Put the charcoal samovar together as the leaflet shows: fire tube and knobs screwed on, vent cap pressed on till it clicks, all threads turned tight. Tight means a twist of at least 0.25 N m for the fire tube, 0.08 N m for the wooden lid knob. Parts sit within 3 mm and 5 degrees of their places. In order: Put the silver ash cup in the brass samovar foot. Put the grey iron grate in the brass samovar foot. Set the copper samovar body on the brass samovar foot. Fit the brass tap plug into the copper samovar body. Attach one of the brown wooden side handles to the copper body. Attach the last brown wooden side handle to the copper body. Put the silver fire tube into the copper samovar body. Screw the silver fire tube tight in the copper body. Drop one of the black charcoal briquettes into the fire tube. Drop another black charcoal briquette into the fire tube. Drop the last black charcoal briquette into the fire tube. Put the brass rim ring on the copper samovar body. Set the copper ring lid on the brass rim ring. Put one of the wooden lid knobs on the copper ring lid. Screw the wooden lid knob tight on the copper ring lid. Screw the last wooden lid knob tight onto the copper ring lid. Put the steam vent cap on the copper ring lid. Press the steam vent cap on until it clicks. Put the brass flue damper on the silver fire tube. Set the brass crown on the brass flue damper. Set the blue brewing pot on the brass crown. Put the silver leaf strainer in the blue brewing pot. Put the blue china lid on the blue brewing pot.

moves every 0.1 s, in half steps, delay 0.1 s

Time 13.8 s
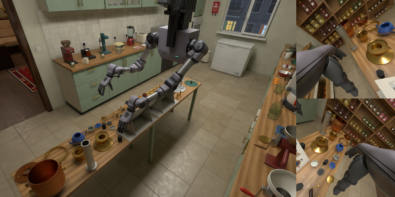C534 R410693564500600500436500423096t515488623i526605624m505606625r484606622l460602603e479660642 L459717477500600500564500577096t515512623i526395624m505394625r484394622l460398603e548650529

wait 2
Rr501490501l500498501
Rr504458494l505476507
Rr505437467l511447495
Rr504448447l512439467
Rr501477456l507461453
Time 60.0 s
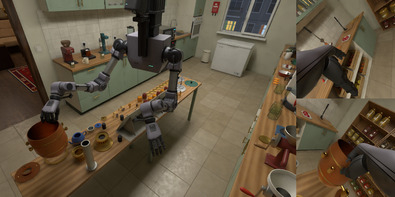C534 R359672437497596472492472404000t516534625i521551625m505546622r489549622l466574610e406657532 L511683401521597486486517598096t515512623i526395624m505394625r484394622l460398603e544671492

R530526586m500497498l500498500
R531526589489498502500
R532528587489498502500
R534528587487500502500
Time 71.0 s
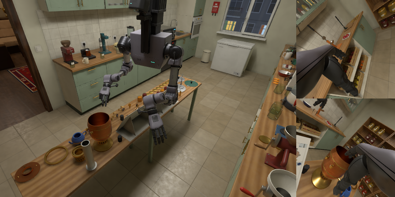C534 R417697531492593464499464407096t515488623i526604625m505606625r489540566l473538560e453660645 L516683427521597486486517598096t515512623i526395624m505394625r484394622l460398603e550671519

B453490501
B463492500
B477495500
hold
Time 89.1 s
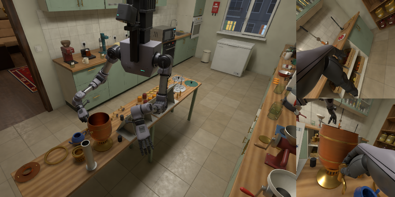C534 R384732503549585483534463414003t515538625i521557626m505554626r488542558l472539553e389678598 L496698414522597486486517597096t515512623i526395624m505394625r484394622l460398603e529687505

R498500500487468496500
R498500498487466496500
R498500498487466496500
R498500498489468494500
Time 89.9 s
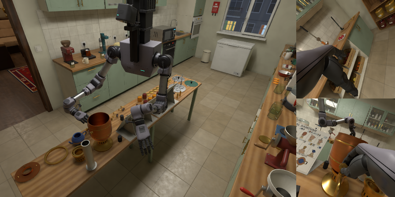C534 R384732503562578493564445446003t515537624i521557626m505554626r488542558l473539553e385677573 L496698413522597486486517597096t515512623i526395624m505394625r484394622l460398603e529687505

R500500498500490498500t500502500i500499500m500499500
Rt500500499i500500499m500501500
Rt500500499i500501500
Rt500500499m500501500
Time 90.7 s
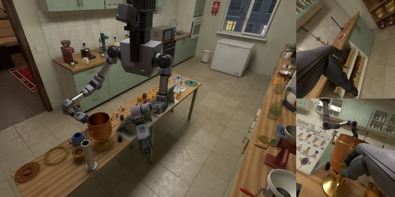C534 R384732503563578496566445448006t515534624i521557626m505553626r489540564l473538558e385677569 L496698413522597486486517597096t515512623i526395624m505394625r484394622l460398603e529687505

Rt500504499i500499499m500499499l500500501
R500502502500500500500t501507498i500499498m500499498r500500497l500500498
hold
Rm500498499l500500497
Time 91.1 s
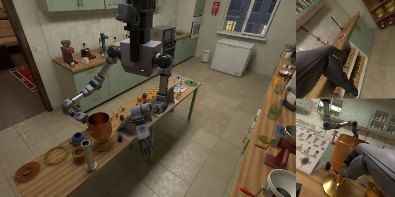C534 R384732503563578496566445449004t515536624i521557625m505554625r489540563l473538558e385677569 L496698414522597486486517597096t515512623i526395624m505394625r484394622l460398603e529687505

Rt500504499i500497499m500497499r500500497
Rl500500498
hold
Rr500501498l500501498
hold
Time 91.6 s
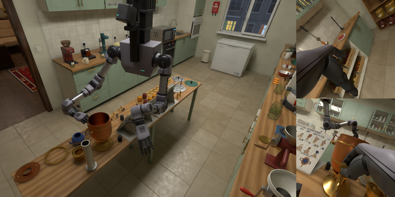C534 R384732503563578496566445449005t515536624i521557625m505554626r488541559l473539554e385677569 L496698413522597486486517597096t515512623i526395624m505394625r484394622l460398603e529687505

hold
Rt500502500i500499500m500499500
Rt501500500i500499500m500499500r500499501l500499501
Rt500499500i500501500m500501500
hold
R500500500t500499500i500501500m500501500
Rt500498500i500502500m500502500
Rt500496500i500504500m500504500
hold
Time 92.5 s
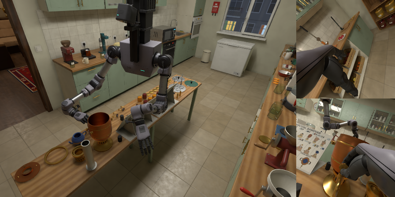C534 R384732503563578496566445449009t515534624i522559625m505556626r489540560l473538555e385677569 L496698413522597486486517597096t515512623i526395624m505394625r484394622l460398603e529687505

Rt500499500
Rm500502500r500500501l500500501
R500498500m500504500r500500503l500500503
R500494500t500499500r500500504l500500503
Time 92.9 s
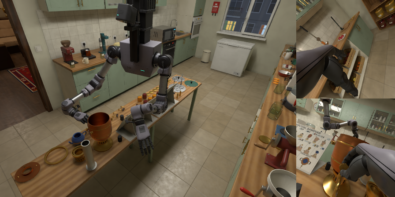C534 R384732503563578496566445449015t515532624i522562625m505560626r489540561l473538556e385677569 L496698413522597486486517597096t515512623i526395624m505394625r484394622l460398603e529687505

R500488502r500500504l500500503
R500480510500498502500r500500503
R500476522501496506500t500498500i500502500m500502499
R503482541500494510500t500495500i500505500m500505499r500500501
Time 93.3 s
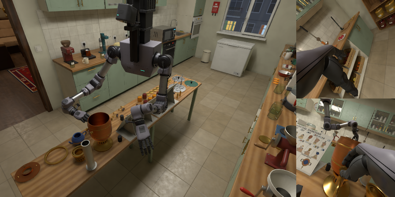C534 R384728506561580498568447450017t515530624i522563625m505563626r489540565l473538559e384677575 L496698413521597486486517597096t515512623i526395624m505394625r484394622l460398603e529687505

R504492562500492512500t500492500i501508500m500508500
R504502580501490516500l500500501
R502512592503488521500
R500520593500486522500
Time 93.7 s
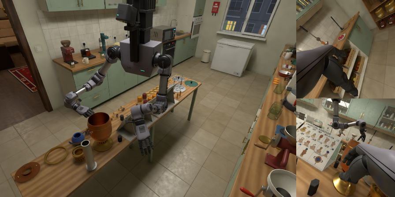C534 R384728522550587502578457455032t515523624i523570625m505570625r489540566l473538560e383675593 L496698414521597486486517597096t515512623i526395624m505394625r484394622l460398603e529687505

R498526595500484522500
R491532590499484520500
R485538589497484520500
R481544584495482519500
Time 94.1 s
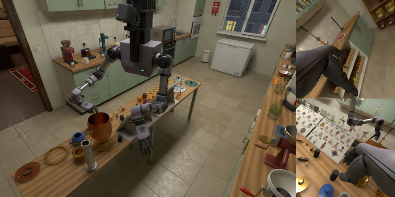C534 R382736542534594506589470465033t515523624i523571625m505571625r489540566l473538560e381669608 L496698413521597486486517597096t515512623i526395624m505394625r484394622l460398603e529687505

R480548582495482519500
R481544574495484517500
R483536562495486515500
R488524545496490511500
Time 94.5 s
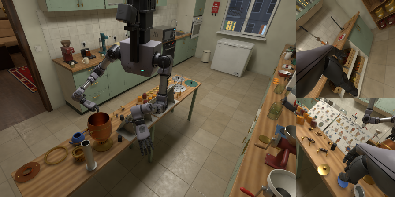C534 R377745559521598505595480478033t515523624i523571625m505571625r489540566l473538560e382665617 L496698414521597486486517597096t515512623i526395624m505394625r484394622l460398603e529687505

R493516527497494508500
hold
R500502502
hold
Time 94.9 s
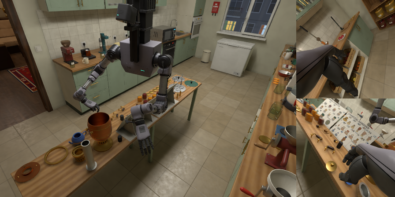C534 R376747562518598504597483480033t515523624i523571625m505571625r489540566l473538560e382664619 L496698413522597486486517597096t515512623i526395624m505394625r484394622l460398603e529687505

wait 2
B499507496
B497518489
B495531481
B493543474
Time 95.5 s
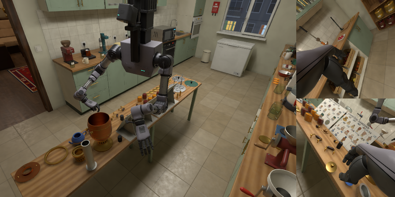C534 R380747563518598504596483478033t515523624i523571625m505571625r489540566l473538560e391664620 L497698412521597485488517598096t515512623i526395624m505394625r484394622l460398603e534687502

B492552468
B491558464
R500500500 B491562462
B491562463
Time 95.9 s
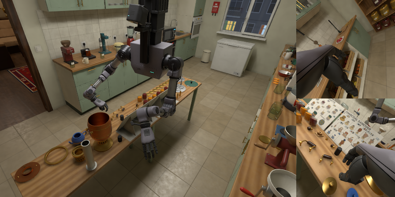C534 R404747567518598502594483469033t515523624i523571625m505571625r489540566l473538560e420664622 L505698405520597483498517598096t515512623i526395624m505394625r484394622l460398603e551687490

B491560464
B492555466
B493546472
B495535478
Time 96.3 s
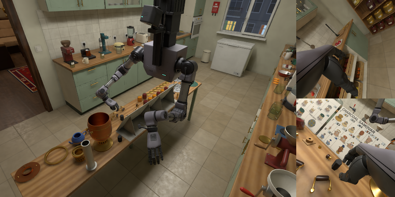C534 R427747568519598500590483460033t515523624i523571625m505571625r489540566l473538560e444664622 L512698397518597482507517598096t515512623i526395624m505394625r484394622l460398603e563687480

B496523486
B498511493
hold
hold
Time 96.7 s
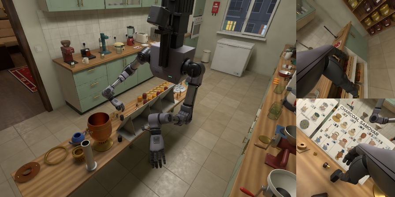C534 R438747568518598499588483456033t515523624i523571625m505571625r489540566l473538560e458664621 L515698393517597481512517598096t515512623i526395624m505394625r484394622l460398603e570687473

hold
hold
hold
hold
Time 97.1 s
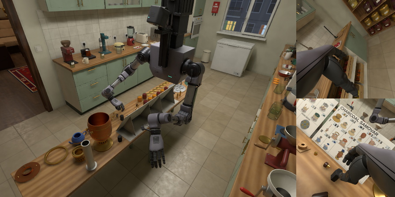C534 R437747568518598499588483456033t515523624i523571625m505571625r489540566l473538560e457664621 L514698393517597481512517598096t515512623i526395624m505394625r484394622l460398603e570687473

R502502511502498502500
R504504523503496505500
R505508541507494509500
R508512558507492515500
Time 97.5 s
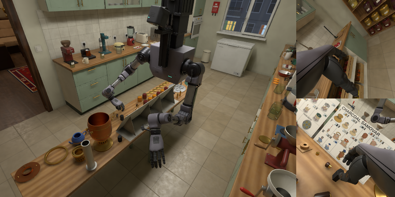C534 R437748572516599501589486457033t515523624i523571625m505571625r489540566l473538560e458662624 L514698393517597481512517598096t515512623i526395624m505394625r484394622l460398603e570687473

R511520577509490520500
R509526587508488522500
R508534585504486521500
R507540578501484518500
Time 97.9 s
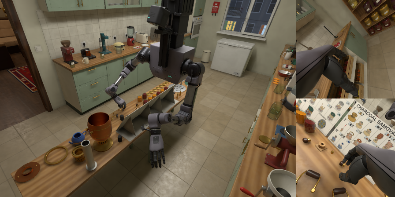C534 R439753589501600508593502465033t515523624i523571625m505571625r489540566l473538560e461653633 L514698393517597481512517598096t515512623i526395624m505394625r484394622l460398603e570687473

R504542570497486516500
R502540559496488513500
R499530538496492510500
R500518522499496506500
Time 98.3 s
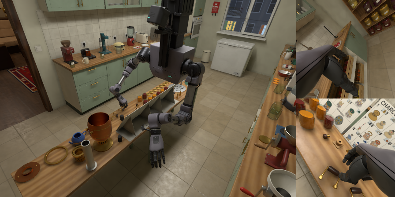C534 R439762603489599505596512474033t515523624i523571625m505571625r489540566l473538560e465653636 L514698393517597481512517598096t515512623i526395624m505394625r484394622l460398603e570687473

R500508510499498504500
R499502504
hold
R500500500
